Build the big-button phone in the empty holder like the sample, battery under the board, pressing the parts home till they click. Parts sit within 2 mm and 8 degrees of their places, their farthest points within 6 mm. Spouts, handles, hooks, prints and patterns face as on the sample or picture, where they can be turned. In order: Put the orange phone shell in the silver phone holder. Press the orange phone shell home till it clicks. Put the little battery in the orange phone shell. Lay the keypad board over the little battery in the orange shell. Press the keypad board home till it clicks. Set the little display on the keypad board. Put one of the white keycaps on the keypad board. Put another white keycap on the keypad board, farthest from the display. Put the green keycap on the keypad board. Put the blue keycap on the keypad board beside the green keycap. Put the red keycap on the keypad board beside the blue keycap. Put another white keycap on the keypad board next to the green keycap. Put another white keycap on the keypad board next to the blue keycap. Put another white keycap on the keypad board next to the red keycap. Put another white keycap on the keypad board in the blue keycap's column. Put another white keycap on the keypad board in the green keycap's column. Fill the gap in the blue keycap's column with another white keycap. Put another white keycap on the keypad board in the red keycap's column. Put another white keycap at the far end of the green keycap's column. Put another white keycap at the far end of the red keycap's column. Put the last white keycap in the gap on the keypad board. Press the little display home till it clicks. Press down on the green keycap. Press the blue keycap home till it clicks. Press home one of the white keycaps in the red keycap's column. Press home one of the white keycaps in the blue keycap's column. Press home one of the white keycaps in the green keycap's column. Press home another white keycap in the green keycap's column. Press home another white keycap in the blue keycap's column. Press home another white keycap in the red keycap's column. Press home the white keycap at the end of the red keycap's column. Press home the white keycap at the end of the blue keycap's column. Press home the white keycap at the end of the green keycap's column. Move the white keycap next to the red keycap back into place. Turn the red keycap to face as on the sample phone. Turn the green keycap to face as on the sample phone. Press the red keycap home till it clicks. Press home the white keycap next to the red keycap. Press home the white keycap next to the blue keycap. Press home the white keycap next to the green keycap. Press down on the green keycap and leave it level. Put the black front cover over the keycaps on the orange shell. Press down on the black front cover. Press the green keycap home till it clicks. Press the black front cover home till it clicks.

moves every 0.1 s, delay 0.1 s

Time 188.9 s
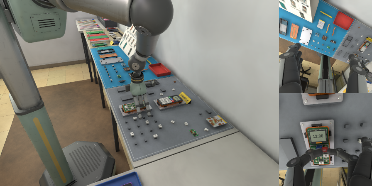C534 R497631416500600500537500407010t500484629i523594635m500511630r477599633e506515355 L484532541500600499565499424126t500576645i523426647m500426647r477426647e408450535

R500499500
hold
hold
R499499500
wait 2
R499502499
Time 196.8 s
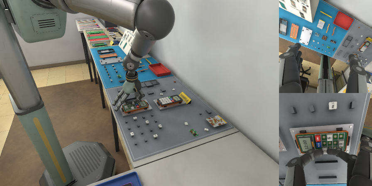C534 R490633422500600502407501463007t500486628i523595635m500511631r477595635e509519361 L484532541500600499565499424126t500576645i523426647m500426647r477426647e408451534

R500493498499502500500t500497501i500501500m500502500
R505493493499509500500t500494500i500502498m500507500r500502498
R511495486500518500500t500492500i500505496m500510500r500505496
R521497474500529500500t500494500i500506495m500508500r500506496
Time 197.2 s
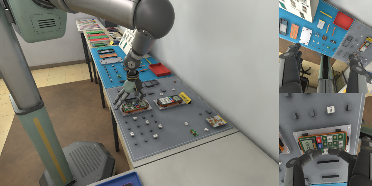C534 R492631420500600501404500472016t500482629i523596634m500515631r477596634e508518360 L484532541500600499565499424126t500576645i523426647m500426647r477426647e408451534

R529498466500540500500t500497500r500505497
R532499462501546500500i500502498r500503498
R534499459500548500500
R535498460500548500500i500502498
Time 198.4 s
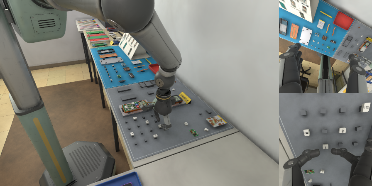C534 R523633385500600500462500593026t500477629i523603629m500521631r477602629e494508338 L484532541500600499565499424126t500576645i523426647m500426647r477426647e408451535

R499499500
R499499500
R498500500t500502501m500498500
R498504501t500505501m500495500
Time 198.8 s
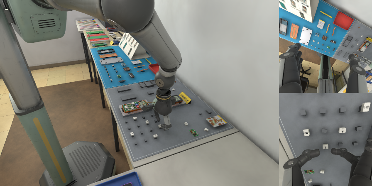C534 R523633385500600500462500593026t500477629i523603629m500521631r477602629e494508339 L484532541500600499565499424126t500576645i523426647m500426647r477426647e408451535

R497508501500501500500t500505500m500495500
R497507501t500504500m500495500
R498504500t500503500m500495500
R499502500t500503500m500495500
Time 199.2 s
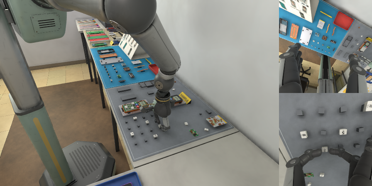C534 R523636385500600500463500593016t500482629i523603629m500515631r477602629e495510340 L484532541500600499565499424126t500576645i523426647m500426647r477426647e408451535

Rt500504500m500495500
R498499500t500501500m500495500
Rt500500499i500498502m500498499r500499500
Ri500496504m500498498r500498502
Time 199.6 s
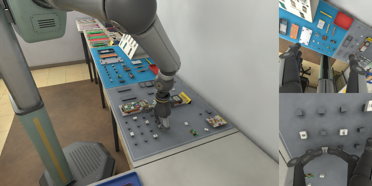C534 R523636385500600500463500593011t500483630i523603629m500512632r477602630e495510340 L484531541500600499565499424126t500576645i523426647m500426647r477426647e408451535

Rr500496503
Rt500502499m500497499r500495504
hold
hold
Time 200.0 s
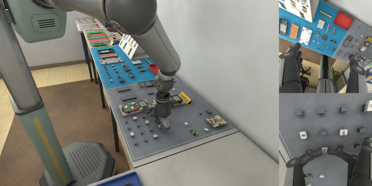C534 R523637385500600500463500593011t500483629i523599632m500511631r477597633e495510340 L484532541500600499565499424126t500576645i523426647m500426647r477426647e408451535

R499496500r500498502
R498492501
R493485506
R486479514r500500499
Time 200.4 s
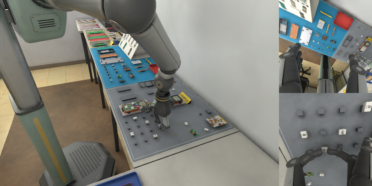C534 R522634386500600500463500593010t500483629i523599633m500511631r477596635e495509340 L484532541500600499565499424126t500576645i523426647m500426647r477426647e408451535

R475483527
R464490539r500500499
R457495548
R455499550e525513531
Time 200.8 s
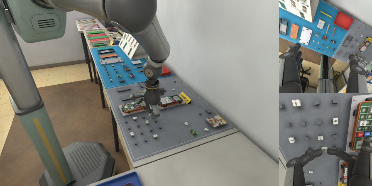C534 R508628402500600500463500593010t500483629i523599633m500511631r477595635e497511343 L484531541500600499565499424126t500576645i523426647m500426647r477426647e408451535

R458502546
R465503538
R475505523
R487504512
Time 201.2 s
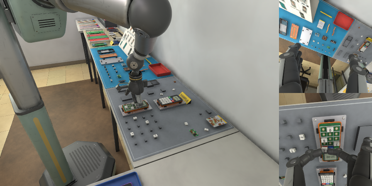C534 R494630417500600500463500593010t500483629i523599633m500511631r477595635e505516354 L484532541500600499565499424126t500576645i523426647m500426647r477426647e408451535

R495502504
hold
hold
hold
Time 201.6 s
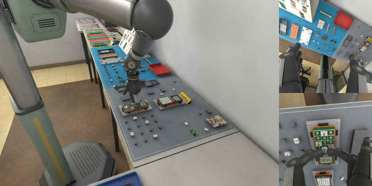C534 R492631419500600500463500593010t500483629i523599633m500511631r477595635e507518358 L484531540500600499565499424126t500576645i523426647m500426647r477426647e408450535

R499502501
R499504502
R498505501
R498504500
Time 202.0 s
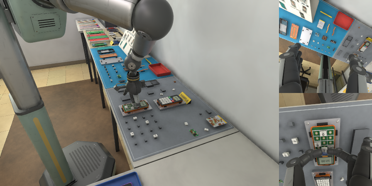C534 R492632419500600500463500593010t500483629i523599633m500511631r477595635e507518358 L484532541500600499565499424126t500576645i523426647m500426647r477426647e408450535

hold
hold
hold
Rt500501500m500499500
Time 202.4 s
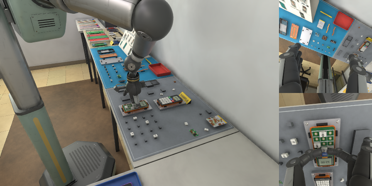C534 R492633419500600500463500593010t500483629i523599633m500510630r477595635e507519359 L484531541500600499565499424126t500576645i523426647m500426647r477426647e408450535

R499500499500500499500t500500499m500499500
Rt500499500m500501500
hold
R499497500t500498500m500502500
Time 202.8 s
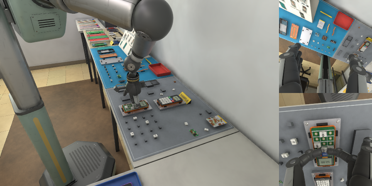C534 R492633419501600501463500593011t500482629i523599633m500510630r477595635e507519358 L484532541500600499565499424126t500576645i523426647m500426647r477426647e408450535

R501493502500498500500t500498500m500503501
R510493510500491500500t500495500i500501499m500507501r500502499
R520496519501484501500t500495500i500502498m500509501r500505497
R534498530501474501500t500497499i500503497m500507500r500505497
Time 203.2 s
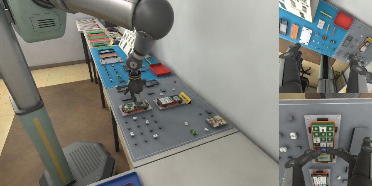C534 R497631423500600501451499587021t500478629i523599632m500517631r477598633e509518361 L484531540500600499565499424126t500576645i523426647m500426647r477426647e408450535

R546498539501465501500i500503497r500504497e516500535
R551498544502461502500r500502498e517499543
R552499545502460502500r500501499e516499548
R546504540501464501500r500503497e513502551
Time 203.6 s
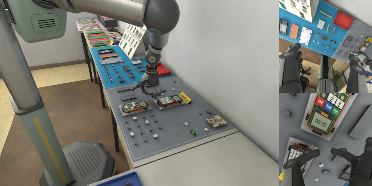C534 R516631439496600503416495554026t500477628i523602630m500520630r477600631e514518373 L484532541500600499565499424126t500576645i523426647m500426647r477426647e408451535

R539508534501469501500
R525509522500479501500
R512507511500490500500
R504504503500496499500
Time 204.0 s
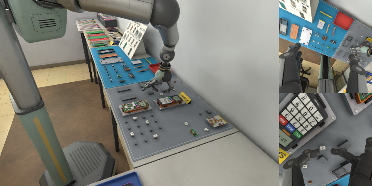C534 R530635452492600501402492518026t500477628i523602629m500521630r477600631e518519392 L484532541500600499565499424126t500576645i523426647m500426647r477426647e408450535

hold
hold
hold
R499504500t500502500m500498500r500502498
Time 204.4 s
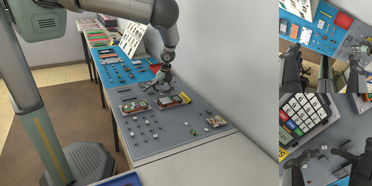C534 R531636452493600501401493516026t500477628i523602629m500521630r477600631e518520394 L484531540500600499565499424126t500576645i523426647m500426647r477426647e408450535

R499508499t500505500m500495500
R499508499
R499505499t500504500m500495500
Rt500503500m500495500
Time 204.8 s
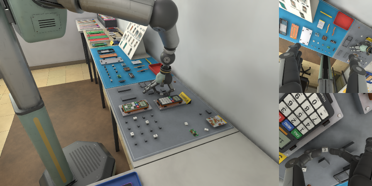C534 R532639452493600501401493516018t500481628i523602629m500516630r477600632e517522394 L484532541500600499565499424126t500576645i523426647m500426647r477426647e408450535

Rt500503500m500495500
Rt500503500m500495500
Rt500504500m500498500
Rt500500499i500499501m500498499r500502498
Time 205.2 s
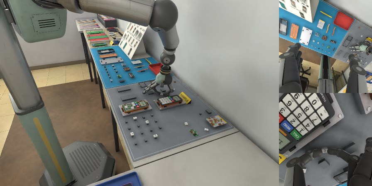C534 R532639452493600501402493516011t500483629i523602629m500512631r477600632e517522394 L484531541500600499565499424126t500576645i523426647m500426647r477426647e408450535

Ri500497503r500501499
Ri500496504r500500499
Rt500501499i500495504m500497499r500500499
Rt500502500i500497502r500501499
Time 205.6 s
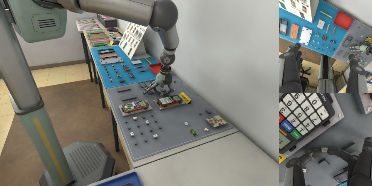C534 R532639452493600501402493516011t500483628i523599632m500512630r477597634e517522394 L484532541500600499565499424126t500576645i523426647m500426647r477426647e408450535

hold
Ri500498501
R498497500
R498494500500499500500m500498499
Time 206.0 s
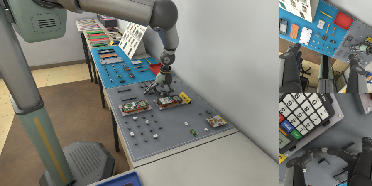C534 R532639452493600501402493516010t500483629i523596634m500511630r477595635e517522394 L484532541500600499565499424126t500576645i523426647m500426647r477426647e408450535

R496486498500495500500
R492479494500490499500
R485479486500479499500
R477483479500467499500
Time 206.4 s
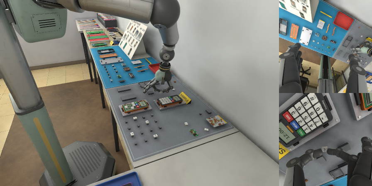C534 R529633450494600500400494504010t500483629i523595635m500511630r477595635e518519391 L484532541500600499565499424126t500576645i523426647m500426647r477426647e408450535

R473489475500459498500e499486481
R470495472500455498500e498488482
R469499471500453499500
R469500471500453499500
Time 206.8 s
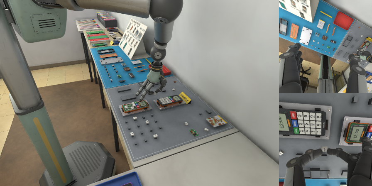C534 R518629438497600498417496444010t500483629i523595635m500511630r477596635e517513381 L484531541500600499565499424126t500576645i523426647m500426647r477426647e408450535

R469499471501453499500
R470499471501453499500
R469500470501453499500e488503470
R470500471501455500500
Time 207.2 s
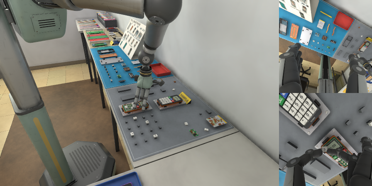C534 R505629425500600498476498403010t500484629i523595635m500511630r477596635e514511370 L484532541500600499565499424126t500576645i523426647m500426647r477426647e408450535

R474501475501459500500
R479502480501466500500e487505478
R486503487501478500500e491503484
R492503493500490500500e497501493
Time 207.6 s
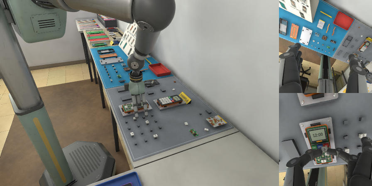C534 R495630415500600500531500405010t500484629i523595635m500511630r477596635e507513357 L484531540500600499565499424126t500576645i523426647m500426647r477426647e408451534

R497501498500496500500
hold
hold
hold
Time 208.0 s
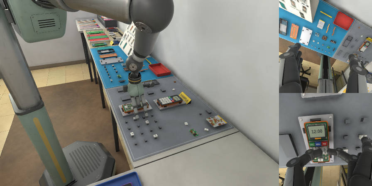C534 R494631414500600500537500407010t500484629i523595635m500511630r477596635e506513355 L484532541500600499565499424126t500576645i523426647m500426647r477426647e408451535

R498502499
R497505498
R497505499
R498503500
R499501500
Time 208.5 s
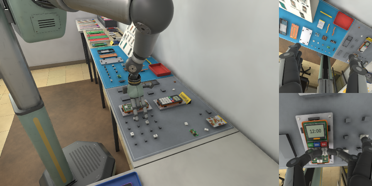C534 R493632414500600500537500407010t500484629i523595635m500511630r477596635e506514355 L484531541500600499565499424126t500576645i523426647m500426647r477426647e408451535

hold
hold
R499501500500500499500m500499500r500501499
R499500500500500498500t500500501m500499500r500501500
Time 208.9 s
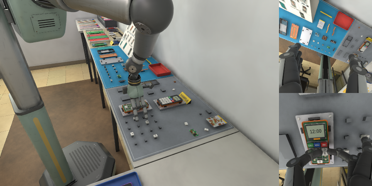C534 R493633414500600500537500407010t500484629i523595635m500511630r477596635e506514355 L484532541500600499565499424126t500576645i523426647m500426647r477426647e408451535

Rt500499500m500501500
Rr500501499
R499497499t500498500m500502500r500500501
R500494498t500497501m500502500r500501500
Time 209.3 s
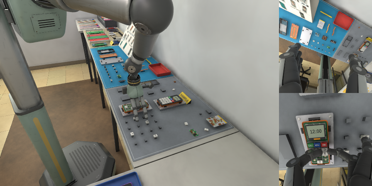C534 R493633414501600500537500407011t500484628i523595635m500512631r477595635e506514355 L484532541500600499565499424126t500576645i523426647m500426647r477426647e408451535

R504494492t500494501i500501499m500506500
R509496483t500494500i500504497m500508500r500504497
R518497471500499501500t500496500i500506496r500505495
R524498461r500505495
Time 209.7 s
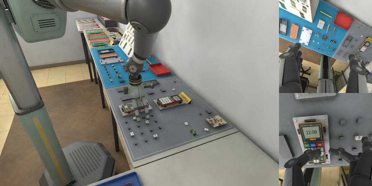C534 R496631410501600500537500407021t500479629i523596634m500517631r477596635e503512351 L484532541500600499565499424126t500576645i523426647m500426647r477426647e408451535

R525501460500500500500i500503497r500504496
R521503465
R514504477i500502498r500502499
R507503489
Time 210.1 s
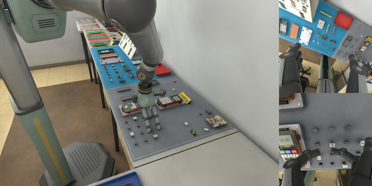C534 R507632393500600500537500407026t500477629i523601631m500521631r477601630e494509339 L484531540500600499565499424126t500576645i523426647m500426647r477426647e408451535

hold
R499500499t500501500
hold
hold
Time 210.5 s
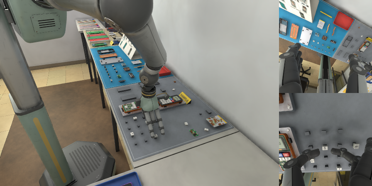C534 R509633391500600500537500407026t500477629i523603629m500521631r477603629e493508338 L484532541500600499565499424126t500576645i523426647m500426647r477426647e408451535

hold
hold
R498504501t500503501m500496500
R497508501t500505501m500495500
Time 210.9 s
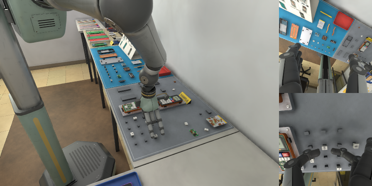C534 R509633390500600500537500407026t500478629i523603629m500521631r477603629e493508338 L484531541500600499565499424126t500576645i523426647m500426647r477426647e408451535

R498508500t500504500m500495500
R499505500t500504500m500495500
R499501500500501500500t500503500m500495500
R498499500t500503500m500495500
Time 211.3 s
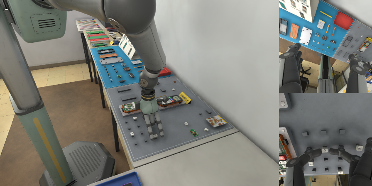C534 R508636391500600500537500407016t500482629i523603629m500515631r477603629e495510340 L484532541500600499565499424126t500576645i523426647m500426647r477426647e408451535

Rt500504500m500495500
Rt500500499i500499501m500498499
Ri500496503m500498498r500498502
Rt500500498i500495505r500497503
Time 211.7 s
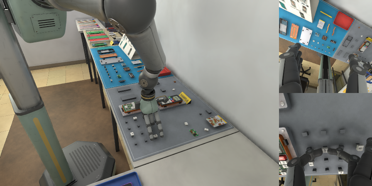C534 R508636391500600500536500407011t500484630i523603629m500512632r477603629e495509340 L484532541500600499565499424126t500576645i523426647m500426647r477426647e408451535

Rt500502499i500495504m500497499
Ri500496503r500498502
hold
hold
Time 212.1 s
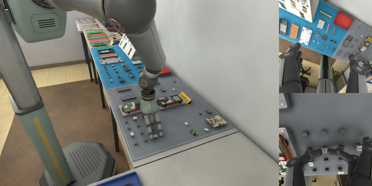C534 R508636391500600500536500407011t500483629i523597634m500512631r477600632e495510340 L484532541500600499565499424126t500576645i523426647m500426647r477426647e408451535

R499497500
R498494501
R496488504i500499501r500499501
R492483509t500502499
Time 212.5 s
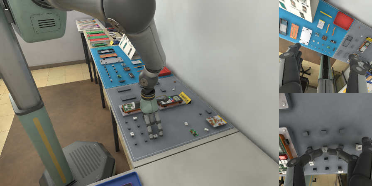C534 R508635391500600500537500407010t500484629i523596634m500511631r477599632e494509339 L484532541500600499565499424126t500576645i523426647m500426647r477426647e408451535

R483485521
R475490533
R468495541e526507530
R467498544e530509539
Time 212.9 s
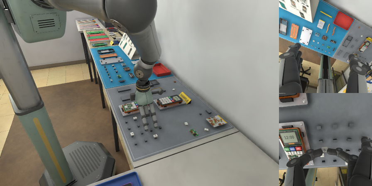C534 R500630402500600500536500407010t500484629i523595635m500511631r477598633e500510345 L484531540500600499565499424126t500576645i523426647m500426647r477426647e408451535

R473500537
R478502526
R487502515
R493502506
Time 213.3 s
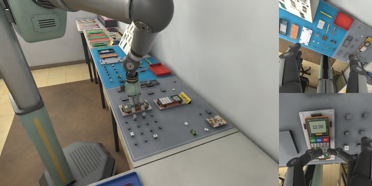C534 R490630415501600500537500407010t500484629i523595635m500511631r477598633e507513356 L484532541500600499565499424126t500576645i523426647m500426647r477426647e408451535

hold
hold
hold
hold
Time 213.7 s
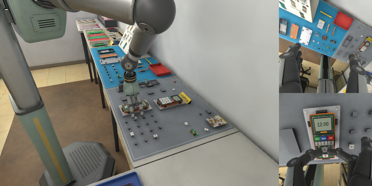C534 R489631417500600500537500407010t500484629i523595635m500511631r477598633e508514359 L484531540500600499565499424126t500576645i523426647m500426647r477426647e408451535

R500502500
R500505500
R499505500
R498503500
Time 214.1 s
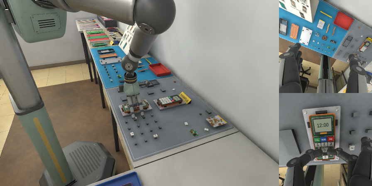C534 R489632417500600500537500407010t500484629i523595635m500511631r477598633e508515359 L484532541500600499565499424126t500576645i523426647m500426647r477426647e408451535

R498501500
hold
hold
R499501500500499501500t500501500
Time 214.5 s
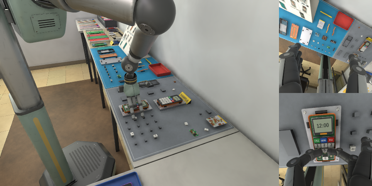C534 R489633417500600500536500407010t500484629i523595635m500511630r477598633e508515359 L484531541500600499565499424126t500576645i523426647m500426647r477426647e408451535

R499501500499499502500t500500499m500499500
Rt500499500m500501501
R498500500
R498497500t500499500m500502501
